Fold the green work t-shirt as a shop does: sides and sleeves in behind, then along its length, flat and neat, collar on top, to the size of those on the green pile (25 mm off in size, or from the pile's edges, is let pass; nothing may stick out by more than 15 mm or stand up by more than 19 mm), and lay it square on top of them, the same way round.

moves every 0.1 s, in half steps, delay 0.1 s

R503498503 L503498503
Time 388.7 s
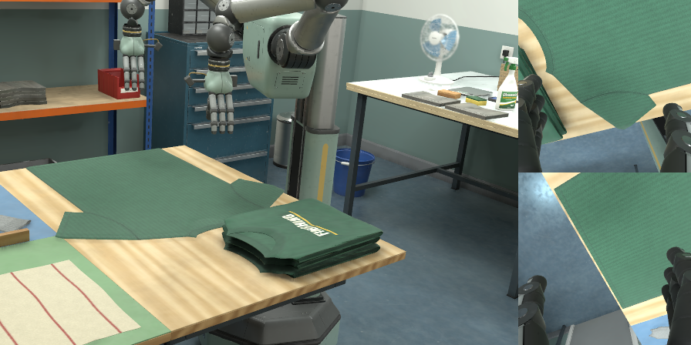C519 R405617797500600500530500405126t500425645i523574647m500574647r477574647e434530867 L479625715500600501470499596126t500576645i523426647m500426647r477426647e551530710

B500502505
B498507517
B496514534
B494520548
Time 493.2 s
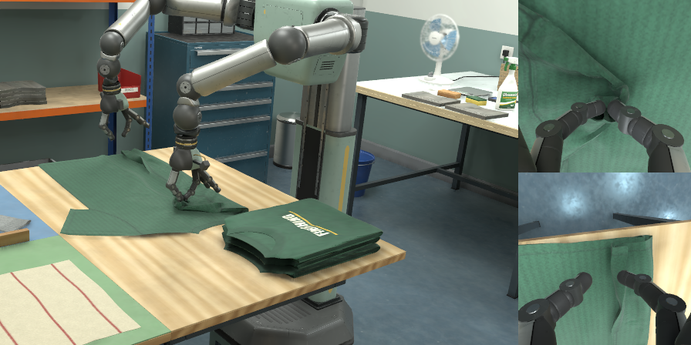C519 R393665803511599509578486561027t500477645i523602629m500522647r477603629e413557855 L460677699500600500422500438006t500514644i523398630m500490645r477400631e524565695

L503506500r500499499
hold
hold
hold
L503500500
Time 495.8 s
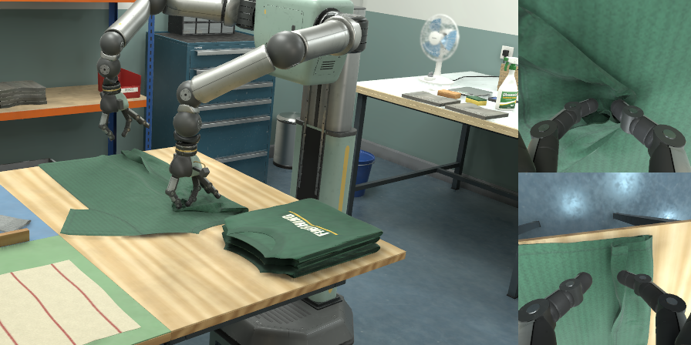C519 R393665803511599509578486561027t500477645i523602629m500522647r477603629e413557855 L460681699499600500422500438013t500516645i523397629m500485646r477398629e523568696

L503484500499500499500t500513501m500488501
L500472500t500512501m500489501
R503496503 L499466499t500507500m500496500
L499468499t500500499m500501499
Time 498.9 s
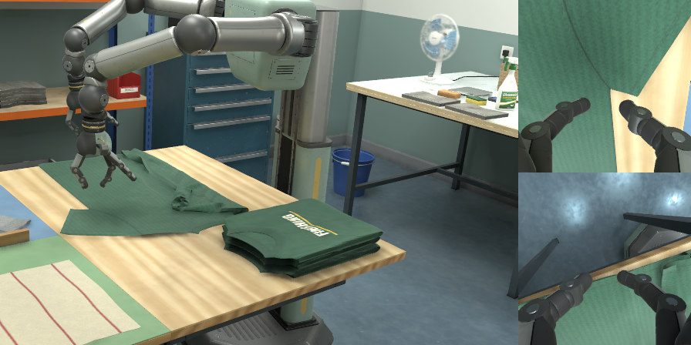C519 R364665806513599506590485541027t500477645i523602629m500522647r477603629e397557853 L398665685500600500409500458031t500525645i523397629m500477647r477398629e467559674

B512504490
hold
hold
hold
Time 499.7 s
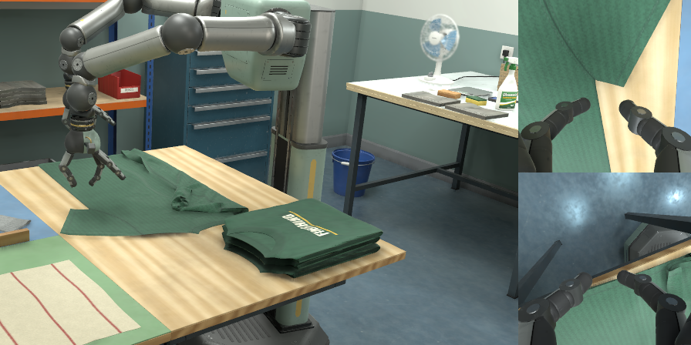C519 R362665807513599506591485539027t500477645i523602629m500522647r477603629e395557853 L392665686501600500408500460031t500525645i523397629m500477647r477398629e458560672

hold
hold
R500498492499498501500 L504498493500498500500t500499500m500501500
R494498483 L504500482t500496499i500502502m500507498r500502502
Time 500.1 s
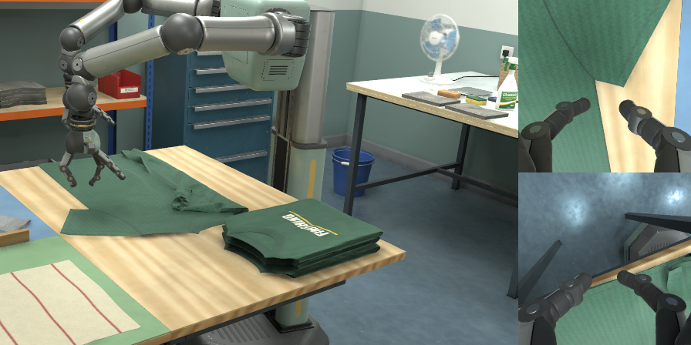C519 R362665807513599506591486539027t500477645i523602629m500522647r477603629e394557853 L392665686500600500408500460031t500525645i523397629m500477647r477398629e458560672

R489500469499496504500 L506500469500496500500t500499500i500500499m500501500r500499500
R485500456497492506500 L507500459500492500500t500497499i500501501m500504499r500500501
R483500452497492506500 L509502452501490501500t500500501i500500499m500498501r500499499
R482502450496492507500 L507502451501490501500i500497497
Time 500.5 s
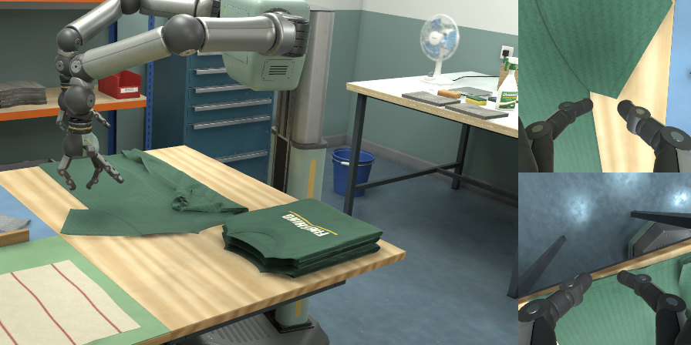C519 R358665799510599504589489544027t500477645i523602629m500522647r477603629e394558848 L393665678501600500410501456026t500523644i523400631m500480646r477398630e460560670

R483504452497490508500 L507504451499490501500i500497497r500499499
R482504453497490508500 L507504453499492501500
R482504453496492507500 L506504455500492500500i500496496
R483506455496492507500 L506506455500490500500
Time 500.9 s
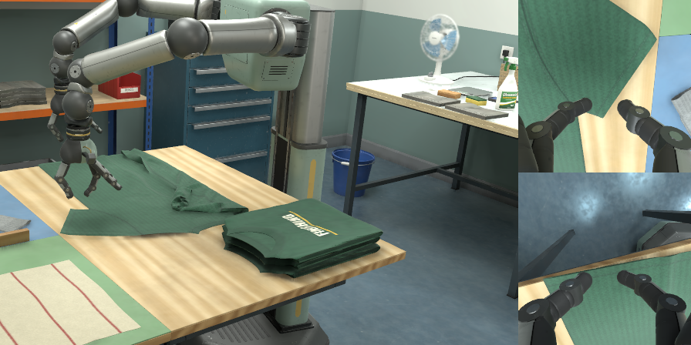C519 R354666789505600503587495550027t500477645i523602629m500522647r477603629e392559839 L394666668500600500413500450027t500524645i523400631m500479647r477397629e462561668

R483508455496490507500 L504506456500490500500
R483508458497490506500 L506508458500490500500
R485512459499490504500 L504514459499490501500
R485518459499490501500 L506520460499492501500
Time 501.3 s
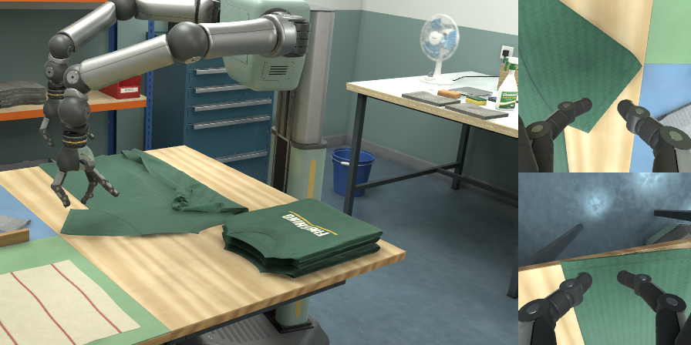C519 R349668779500600500583499556027t500477645i523602629m500522647r477603629e392561831 L394669658500600500418500443027t500524645i523400631m500479647r477397629e462564667

R486524463499492501500 L503522463500492500500
R489526469499492501500 L500524469500492500500
R492522477500494500500 L501520479500494500500
R494512486500496500500 L504510487
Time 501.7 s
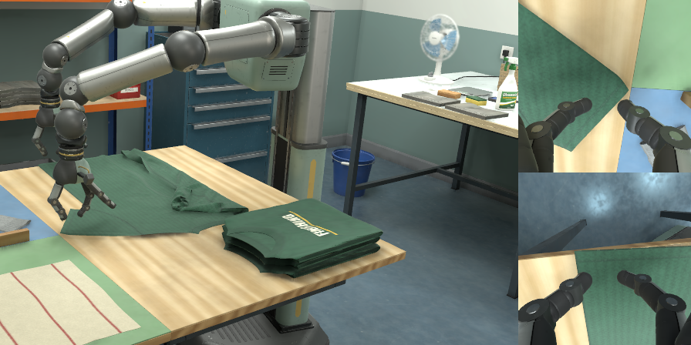C519 R346674771500600500579500561027t500477645i523602629m500522647r477603629e394566819 L394674650500600501421500439027t500524645i523400631m500479647r477397629e460570670

R500506497 L504502496499498501500
R503500500
hold
hold
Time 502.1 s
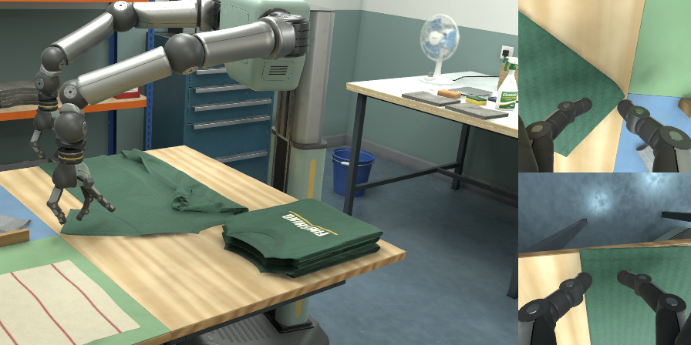C519 R345675769500600500578500562027t500477645i523602629m500522647r477603629e394568815 L394675648500600500422500438027t500524645i523400631m500479647r477397629e460571671

R503498503
hold
hold
L504498504
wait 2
R503506503 L506506503
R503512503 L507512504
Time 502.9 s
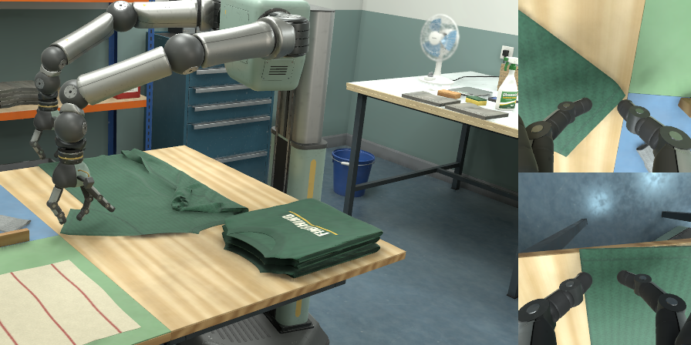C519 R345675769500600500578500562027t500477645i523602629m500522647r477603629e394568815 L394675649500600500422500438027t500524645i523400631m500479647r477397629e460571671

R504516504 L507514504
R504516504 L506514506
R504516504499500501500 L506514506
R504512501 L507512504497500500500
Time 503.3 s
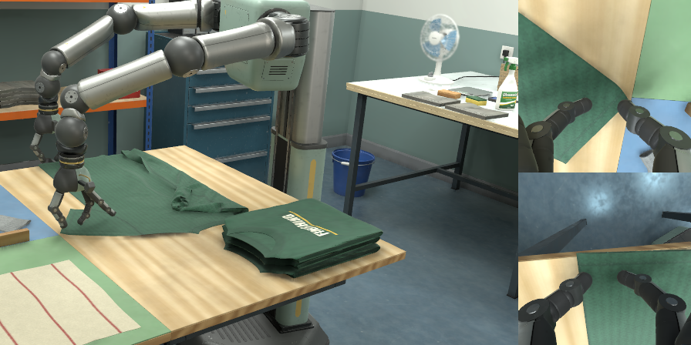C519 R346679770500600500578500562027t500477645i523602629m500522647r477603629e395571815 L394679649500600500422500438027t500524645i523400631m500479647r477397629e460574671

R503506503 L506506503
hold
hold
L506498503
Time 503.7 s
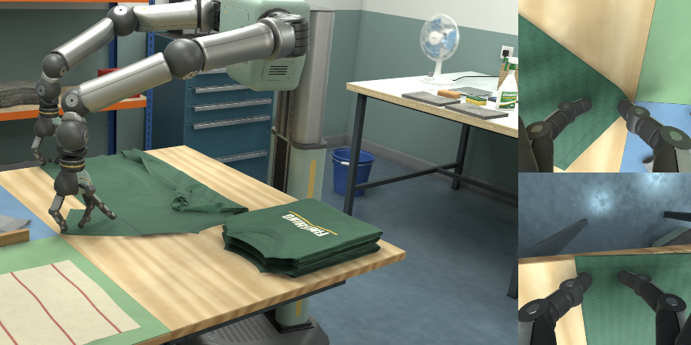C519 R346681770500600500578501562027t500477645i523602629m500522647r477603629e395572815 L394681649500600499422499438027t500524645i523400631m500479647r477397629e460575671

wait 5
R503498503
hold
hold
R503498503
R503500503 L504500501
R503504503 L504504501
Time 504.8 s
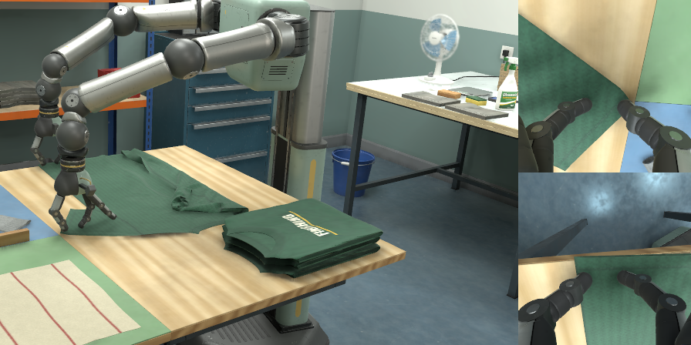C519 R345681770500600500578501562027t500477645i523602629m500522647r477603629e395572815 L394681649500600499422499438027t500524645i523400631m500479647r477397629e460575671

R504506501 L503504503
R504504501 L503504503
R504506501 L504504501t500500499
L506506503
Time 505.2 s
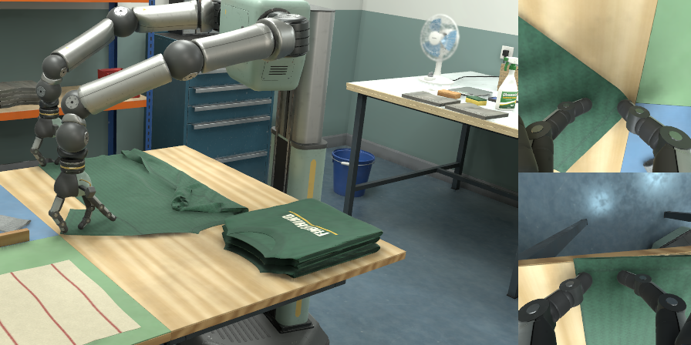C519 R346682770500600500578501562027t500477645i523602629m500521646r477603629e395572815 L394682649500600499422499438027t500523645i523400631m500478646r477397629e459576672

hold
L504504501
Lm500498501
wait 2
R504506501t500503500m500497500 L506504503t500498501i500498498m500502501
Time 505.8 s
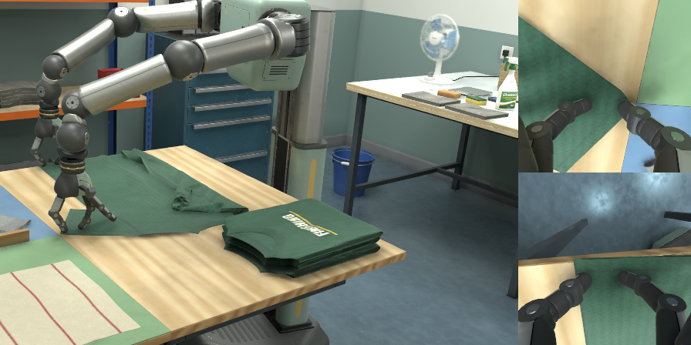C519 R346682770499600499578501562027t500477645i523602629m500521646r477603629e395573815 L394682649500600499422499438027t500524644i523400631m500479646r477397629e459576673

R506506503t500504500m500496500 Lt500496501m500504501
R507506504 L507504504
R508504506t500504500m500496500 L508506506t500495500m500504500
Rt500504501m500496501 L508506506t500494500m500505500
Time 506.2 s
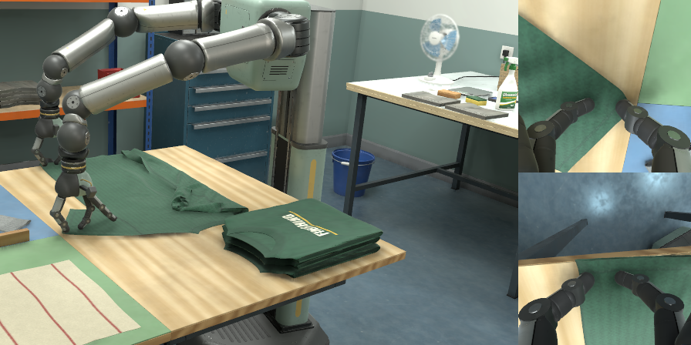C519 R346682770499600499578501562021t500480645i523602629m500518646r477603629e395573815 L395682650500600499422499438022t500521645i523401632m500482646r477397629e460576672

R506506506t500504501 L508504506t500494500m500505500
R508506506t500504500m500496500 L510504504t500495500
R508506506t500505500m500495500 L510504504t500495500m500504500
R508506506t500506500 L508504506t500495500m500504501
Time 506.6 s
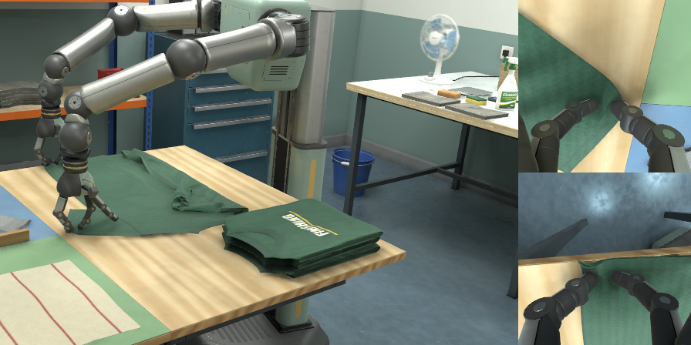C519 R347682771499600499578501562013t500483645i523602629m500514646r477603629e394572817 L396682650499600499422499438012t500516645i523401632m500487646r477397629e461575670

R508506506m500496500 L508504506t500495500m500504501
R508506506t500505500m500496500 L508506506t500495500m500504500
Rt500505500m500496500 Lt500495500m500505500
R504506504t500505500m500496500 L506504503t500495500m500505500
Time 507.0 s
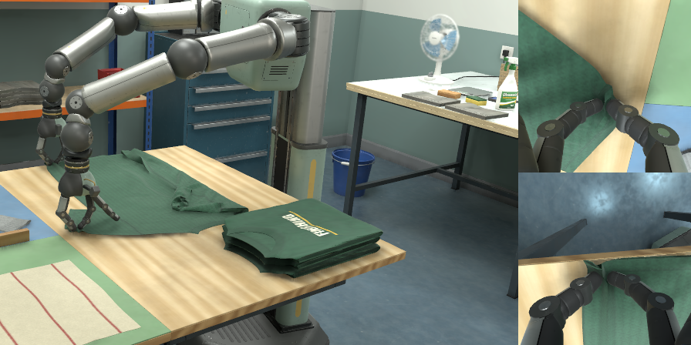C519 R347682771499600499578501562004t500488645i523602629m500510646r477603629e394572818 L396682651499600499422499438002t500511645i523401632m500491646r477397629e462574669

Rt500505500m500496500 Lt500495500
Rt500500499m500495500 L504506501t500496498m500504498
Rt500502499m500498499 Lt500490495i500499499m500514493r500504503
Rt500508496i500499501m500489495r500497502 Lt500484492i500502502m500523488r500506505
Rt500515494i500497503m500481491r500494505 Lt500482491i500505504m500526486r500506505
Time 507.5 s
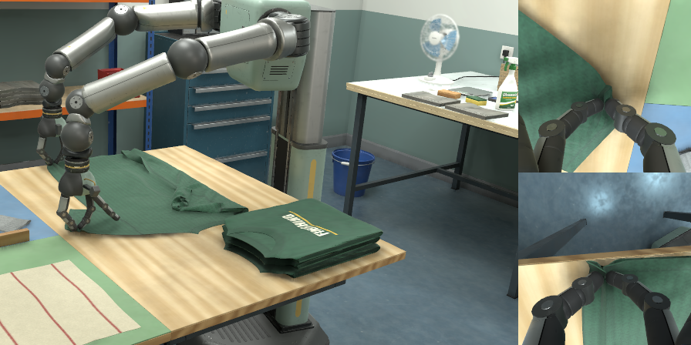C519 R347682771499600499578501562002t500489645i523602629m500508647r477603629e394572818 L396682651499600499422499438000t500509645i523401632m500491647r477398630e462574669

Rt500518491i500494505m500476487r500494505 Li500506505r500506505
Rt500517492i500494505r500494505 Li500506505r500506505
Ri500494505r500494505 Li500505504r500507505
Ri500494505r500493505 Lr500507504
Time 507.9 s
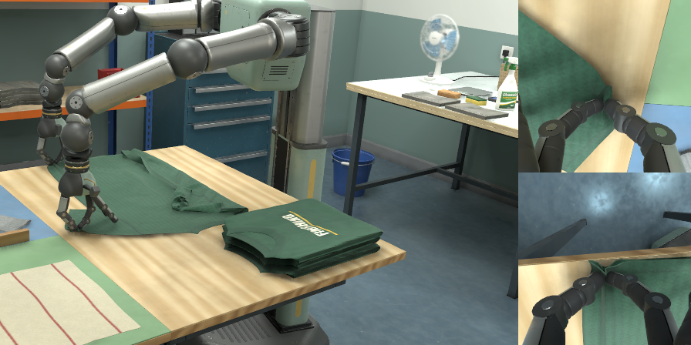C519 R347682771499600499578501562000t500491645i523598633m500508646r477597634e394572818 L396682651499600499422499438000t500509645i523407637m500491647r477405636e462574669

Ri500493505r500493504 Li500502502r500507504
Ri500493504r500493504 Lr500507504
Ri500493504r500493504 Lr500507504
R504504504i500493504r500493504 L506500503i500501501r500507504
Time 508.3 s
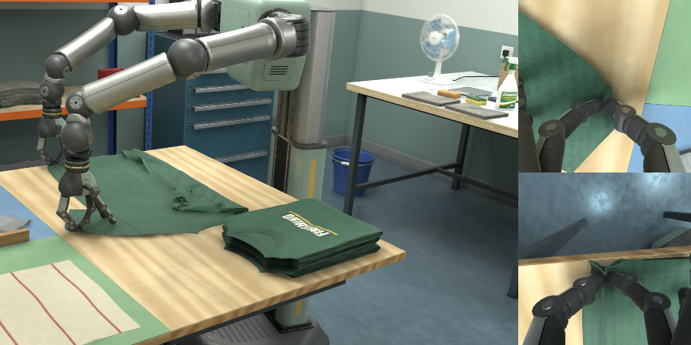C519 R347682771499600499578501562000t500491645i523590639m500508646r477588640e394572818 L396682651499600499422499438000t500509645i523411640m500491647r477413641e462574669

R506500503i500493504r500493504 L506494503i500503502r500506503
R506496503i500493504r500494503 L504484501
R504494504i500493503 L504470501i500501500r500503501
R504490504r500497501 L507458504
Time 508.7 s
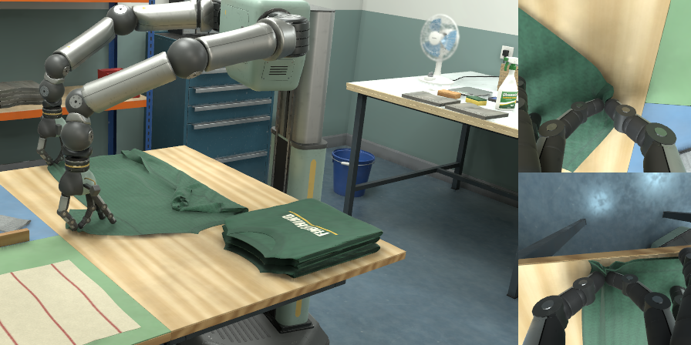C519 R348682771500600499578501562000t500491645i523582643m500508646r477581644e394571818 L397681651500600499422499438000t500509645i523413641m500492647r477421645e462573668

R504484504 L510452507i500500499
R506482503 L511448509i500504502
R506484503 L514448511501500499500i500506503
R506486506 L516448513i500506503
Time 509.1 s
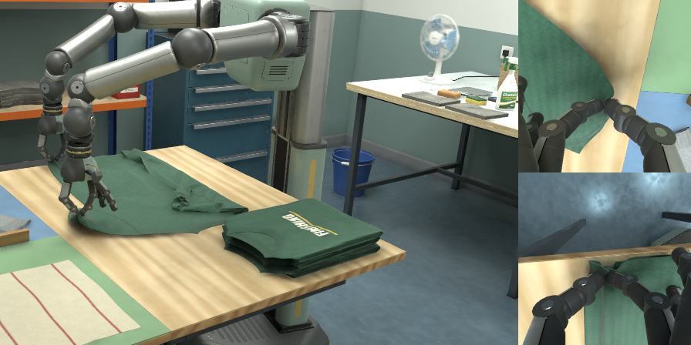C519 R348679772500600500578501562000t500491645i523577645m500508646r477578645e394569820 L398671652500600499422499438000t500509645i523415641m500492647r477422645e466566664

R506486506 L518450516
R507484507 L523450517i500504502
R510484507 L525450520
R508486509 L528452523i500502501
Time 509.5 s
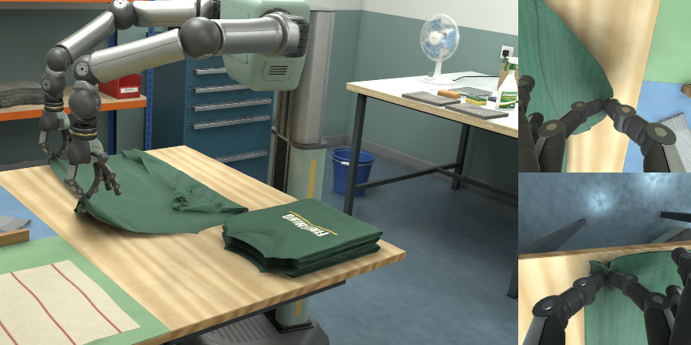C519 R349676773500600499578501562000t500491645i523577645m500508646r477578645e393567822 L402660655500600499422499438000t500509645i523420644m500492647r477422645e471559659

R508488509501500499500 L528456523
R510488507 L531458523
R511488509 L534460526503500500500
R513488510 L535462530
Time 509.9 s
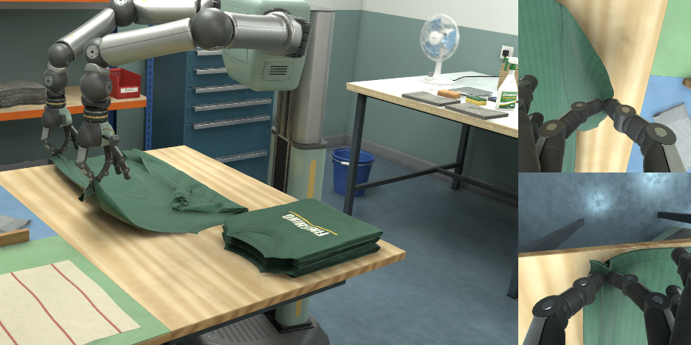C519 R351674774500600500578500562000t500491645i523577645m500508646r477578645e393565824 L408650659500600499422499438000t500509645i523422645m500492647r477422645e478553654

R513488510 L537464531e523470492
R511490511 L539468531e517462497
R511492511 L541470533e518472496
R513492513 L541476533e523484492
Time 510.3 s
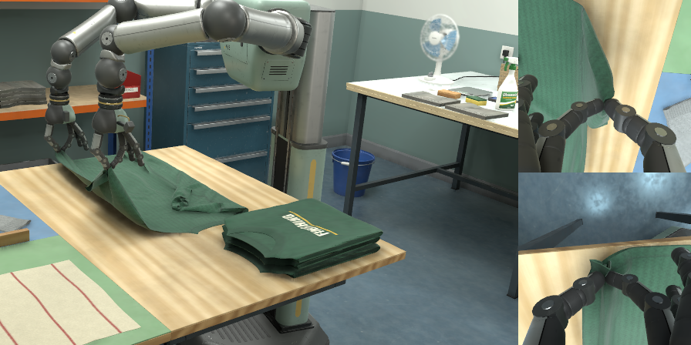C519 R353671776500600500578500562000t500491645i523577645m500508646r477578645e392563828 L416643666499600500422500438000t500509645i523422645m500492647r477422645e485546651

R514492511 L542478534
R514492509500498500500 L544482536
R513494510 L542484534e516492496
R511496511 L537488531501502499500e511482500
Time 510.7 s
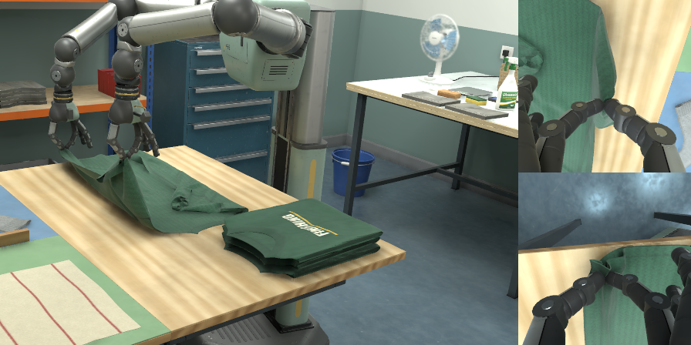C519 R355670778500600500578500563000t500491645i523577645m500508646r477578645e392561832 L425638673499600500422500438000t500509645i523422645m500492647r477422645e492543649

R510498510 L532492527e510480501
R507498507 L527496521
R507498504 L517498514
L510498507
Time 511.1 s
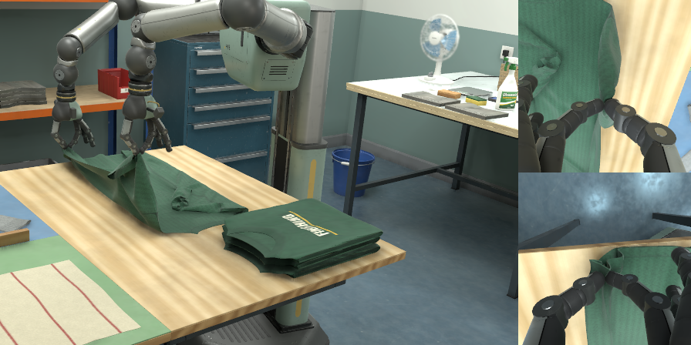C519 R357670779500600500578500563000t500491645i523577645m500508646r477578645e392561834 L432637678500600500421500438000t500509645i523422645m500492647r477422645e495540648

hold
hold
hold
R503498503
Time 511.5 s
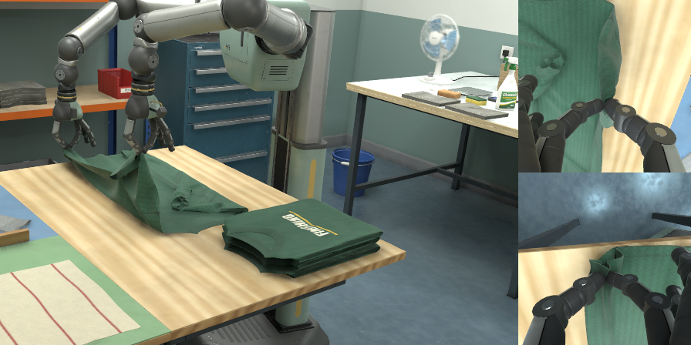C519 R357669779500600500578500563000t500491645i523577645m500508646r477578645e392561834 L433637679500600501421500438000t500509645i523422645m500492647r477422645e496540648

hold
L500498503
hold
hold
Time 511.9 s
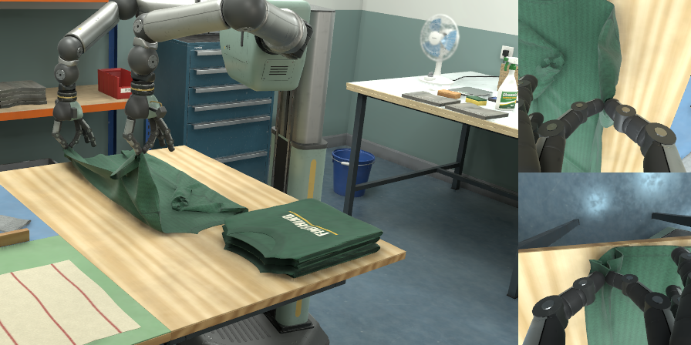C519 R358669780500600500578500563000t500491645i523577645m500508646r477578645e392561835 L433637679500600501421500438000t500509645i523422645m500492647r477422645e496540648

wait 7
R503498503 L507498504
L513498510
R506496506499502501500 L520498517
R508494509 L530498524
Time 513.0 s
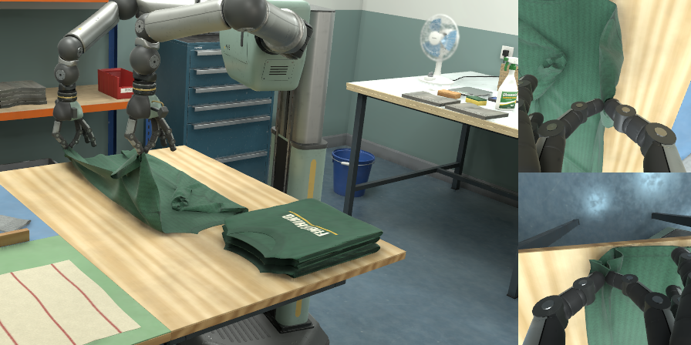C519 R358669780500600500578500563000t500491645i523577645m500508646r477578645e392561835 L434637680500600501421500438000t500509645i523422645m500492647r477422645e496540648

R510494510499500504500 L538500530
R510494510499500504500 L541504533
R511496509497500503500 L541508536
R513498510497500503500 L541512536
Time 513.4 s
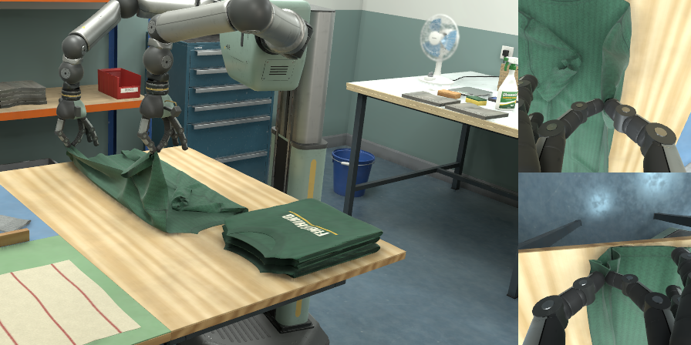C519 R360668781498600499578503562000t500491645i523577645m500508646r477578645e392560839 L442638686500600500421500438000t500509645i523422645m500492647r477422645e499541646

R511500511497500503500 L542516534e500504500
R511500511497500503500 L542518534
R514502511497500503500 L542520534500498500500
R514502511497500503500 L539524534
